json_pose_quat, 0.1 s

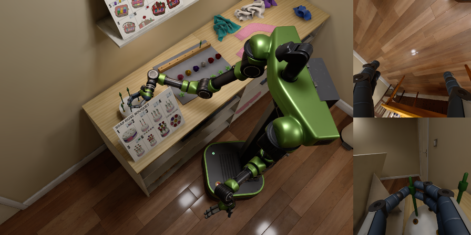R 748 -221 1009, 82 56 -11, 57 -82 0, 6, tips 0 -12 145, 12 12 146, -12 10 146. L 282 427 804, 33 34 -88, -94 6 -33, 126, tips 0 75 145, 12 -74 147, -12 -74 147. Base. Camera 546 596 2367, -4 -46 -88, -100 8 1
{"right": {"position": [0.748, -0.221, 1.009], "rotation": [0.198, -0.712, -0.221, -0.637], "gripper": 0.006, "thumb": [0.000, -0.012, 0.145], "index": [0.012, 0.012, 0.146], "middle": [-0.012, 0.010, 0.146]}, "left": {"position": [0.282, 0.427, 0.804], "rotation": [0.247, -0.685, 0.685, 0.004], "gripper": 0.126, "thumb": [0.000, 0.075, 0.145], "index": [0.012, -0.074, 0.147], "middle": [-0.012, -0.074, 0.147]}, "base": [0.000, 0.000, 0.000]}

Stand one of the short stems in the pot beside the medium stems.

{"right": {"position": [0.748, -0.221, 1.008], "gripper": 0.000, "thumb": [0.000, 0.007, 0.136], "index": [0.012, -0.009, 0.136], "middle": [-0.012, -0.007, 0.137]}}
